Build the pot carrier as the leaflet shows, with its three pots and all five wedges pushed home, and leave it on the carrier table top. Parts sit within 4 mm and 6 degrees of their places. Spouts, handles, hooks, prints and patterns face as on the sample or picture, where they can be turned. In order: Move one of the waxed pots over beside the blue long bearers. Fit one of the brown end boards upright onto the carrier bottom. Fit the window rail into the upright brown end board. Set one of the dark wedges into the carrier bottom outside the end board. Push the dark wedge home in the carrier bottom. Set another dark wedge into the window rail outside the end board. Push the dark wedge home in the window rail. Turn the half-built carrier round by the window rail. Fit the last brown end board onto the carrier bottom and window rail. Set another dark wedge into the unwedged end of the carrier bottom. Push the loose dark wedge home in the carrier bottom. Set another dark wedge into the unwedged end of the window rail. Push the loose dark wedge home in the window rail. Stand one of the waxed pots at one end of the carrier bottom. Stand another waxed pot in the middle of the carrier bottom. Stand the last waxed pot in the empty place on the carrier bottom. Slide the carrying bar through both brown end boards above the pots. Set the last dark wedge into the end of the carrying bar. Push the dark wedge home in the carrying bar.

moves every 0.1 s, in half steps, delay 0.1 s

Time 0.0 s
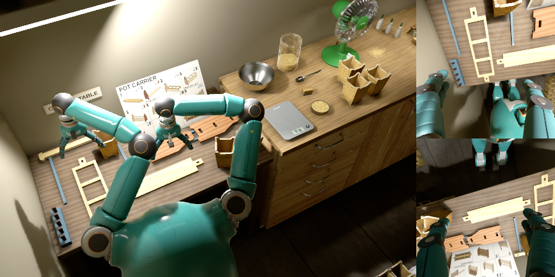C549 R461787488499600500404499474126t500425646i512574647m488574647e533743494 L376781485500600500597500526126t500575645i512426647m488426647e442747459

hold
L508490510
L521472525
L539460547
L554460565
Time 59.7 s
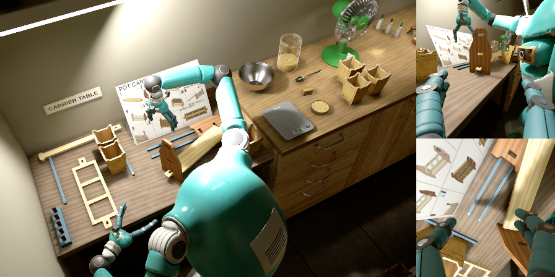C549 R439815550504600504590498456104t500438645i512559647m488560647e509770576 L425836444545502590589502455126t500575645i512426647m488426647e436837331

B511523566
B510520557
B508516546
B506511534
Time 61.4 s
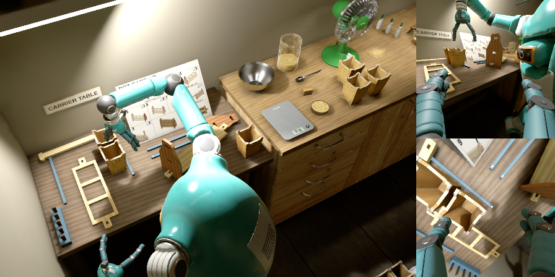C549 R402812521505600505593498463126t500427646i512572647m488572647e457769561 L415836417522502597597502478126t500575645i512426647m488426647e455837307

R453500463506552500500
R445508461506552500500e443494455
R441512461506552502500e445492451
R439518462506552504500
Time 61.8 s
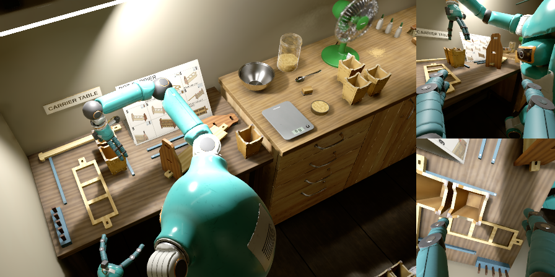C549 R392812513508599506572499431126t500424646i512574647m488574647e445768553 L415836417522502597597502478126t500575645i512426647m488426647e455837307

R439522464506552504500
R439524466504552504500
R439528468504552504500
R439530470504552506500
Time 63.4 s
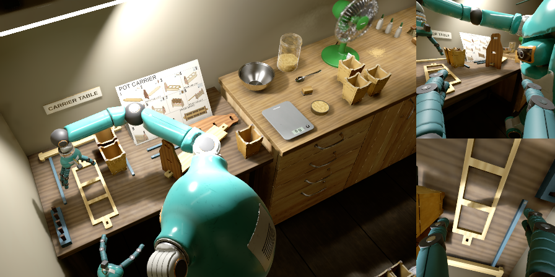C549 R357836499502600502430502429126t500425646i512574647m488574647e423778529 L415836417522502597597502478126t500575645i512426647m488426647e455837307

R524520519498534502500
R518522514498526500500
R510526508500518500500
R504528504
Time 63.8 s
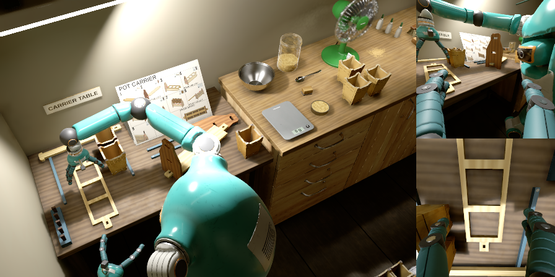C549 R361841503500600500414500449126t500425646i512574647m488574647e427779537 L415836417522502597597502478126t500575645i512426647m488426647e455837307

R502526502500502500500
R500516500
hold
hold
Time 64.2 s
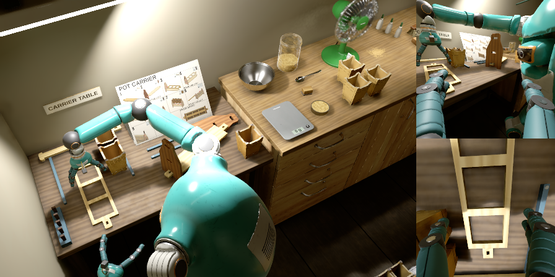C549 R362846504500600500412500452126t500425646i512574647m488574647e427781538 L415836417522502597597502478126t500575645i512426647m488426647e455837307

R500500500
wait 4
R500500502
hold
hold
hold
R502512498
R504522498498500502500
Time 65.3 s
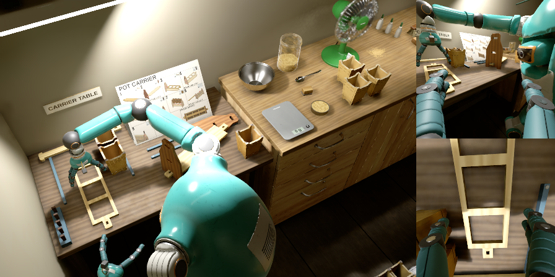C549 R362846504500600500412500452126t500425646i512574647m488574647e427781538 L415836417522502597597502478126t500575645i512426647m488426647e455837307

R502530498
R500532500
R500532498
R500528500e498506498
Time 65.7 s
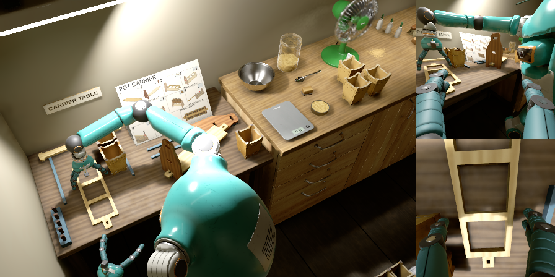C549 R362853503499600499412499452126t500425646i512574647m488574647e427784539 L415836417522502597597502478126t500575645i512426647m488426647e455837307

R500522500
R500514500
hold
R500502500
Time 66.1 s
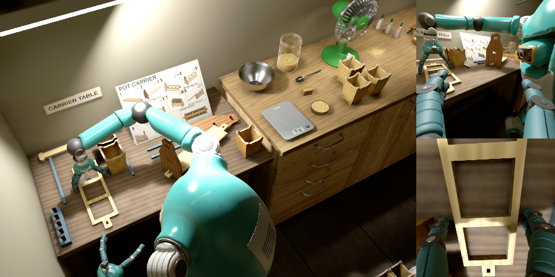C549 R362857503499600499412499452126t500425646i512574647m488574647e427786538 L415836417522502597597502478126t500575645i512426647m488426647e455837307

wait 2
Rt500505500i500495500m500495500
hold
Ri500496500m500496500
Rt500503500i500496500m500496500
Rt500503500i500496500m500496500
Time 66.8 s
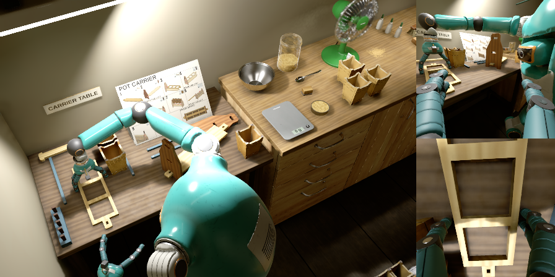C549 R362857503499600499412499452120t500431646i512567647m488567647e427786538 L415836417522502597597502478126t500575645i512426647m488426647e455837307

Rt500503500i500496500m500496500
Rt500503499i500496499m500496499
Rt500503499i500496499m500496499
Rt500503500i500496500m500496500
Rt500504500i500495500m500495500
Rt500500501i500498500m500498500
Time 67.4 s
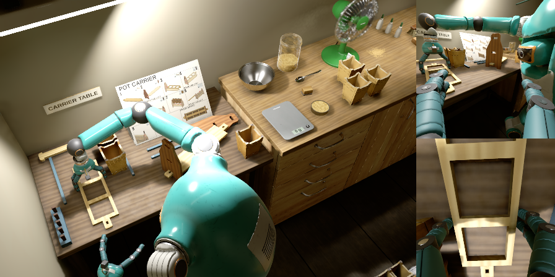C549 R362857503499600499412499452110t500435645i512562646m488562646e427786538 L415836417522502597597502478126t500575645i512426647m488426647e455837307

Rt500513503i500489502m500489502
Rt500528503i500479502m500479502
Rt500539500i500472501m500472501
hold
Rt500539499i500470500m500471500
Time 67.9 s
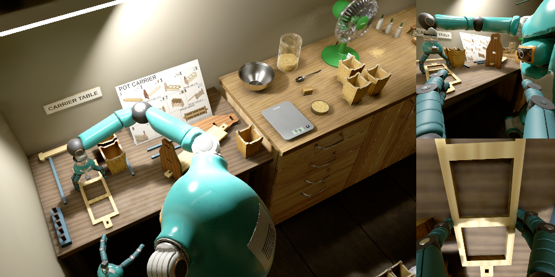C549 R362857503499600499412499452106t500437646i512560647m488559647e427786538 L415836417522502597597502478126t500575645i512426647m488426647e455837307

Rt500538499m500470500
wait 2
R500486500
R500466500
R496442496502500500500
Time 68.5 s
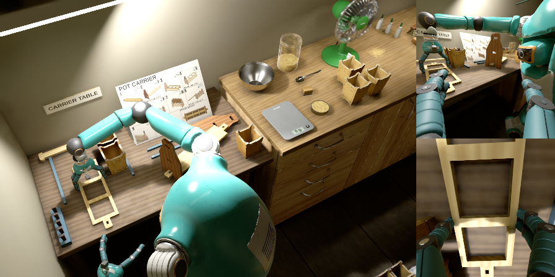C549 R362855503499600499412499452106t500437646i512560647m488559647e427786538 L415836417522502597597502478126t500575645i512426647m488426647e455837307

R490426492504498498500
R474414485508496494500
R464408483514492492500
R470402489514492492500e476454429
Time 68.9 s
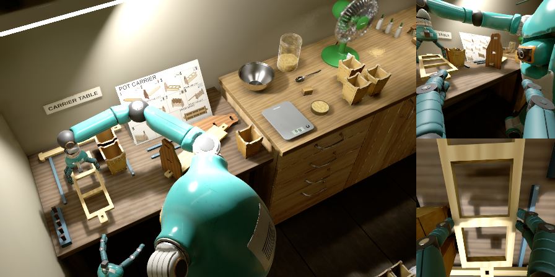C549 R359838501502600504414504450106t500437646i512560647m488559647e425779533 L415836417522502597597502478126t500575645i512426647m488426647e455837307

R486396500510496494500e489448448
R500394510e505452474
R508394512498500500500e514450490
R514398514494502502500
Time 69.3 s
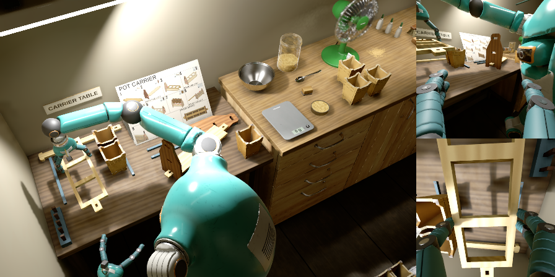C549 R356816502505599510415510448106t500437646i512560647m488559647e422769522 L415835417522502597597502478126t500575645i512426647m488426647e455837307

R518400512494504504500
R518404508492506506500
R518416504492506506500
R516434500492504504500
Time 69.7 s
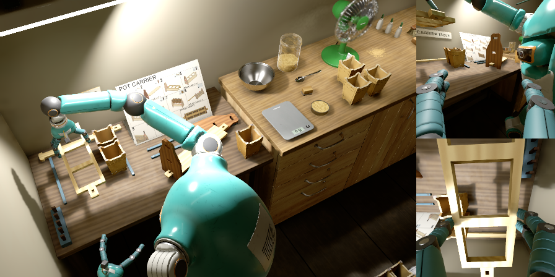C549 R360795504502600504413503450106t500437646i512560647m488559647e426759523 L415836417522502597597502478126t500575645i512426647m488426647e455837307

R514452498492504504500
R508474498
hold
hold
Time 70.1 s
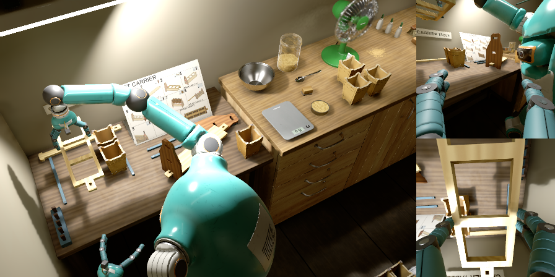C549 R363786503499600500412499452106t500437646i512560647m488559647e429755524 L415836417522502597597502478126t500575645i512426647m488426647e455837307

hold
hold
hold
B498497497
B495493492
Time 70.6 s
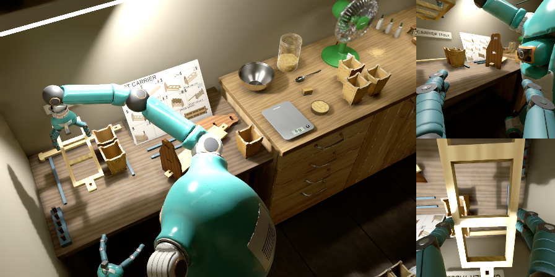C549 R362786503499600500412499452106t500437646i512560647m488559647e429755524 L415836417522502597597502478126t500575645i512426647m488426647e455837307

B491489486
R504498504498500500500 B487484481
B483479476
B480476472
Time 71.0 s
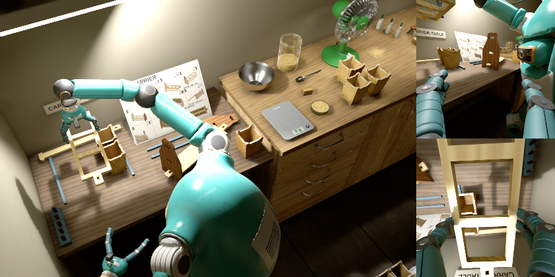C549 R372786513499600500410499456106t500437646i512560647m488559647e437755530 L420836424527502596596502473126t500575645i512426647m488426647e455837312

B477473467
B475470464
B473467461
B471466459
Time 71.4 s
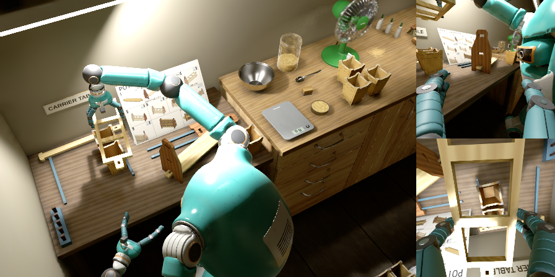C549 R395786534499600500406499465106t500437646i512560647m488559647e460755543 L434836441537502593593502463126t500575645i512426647m488426647e457837324

B470465457
B469464456
B469464456
B470465458
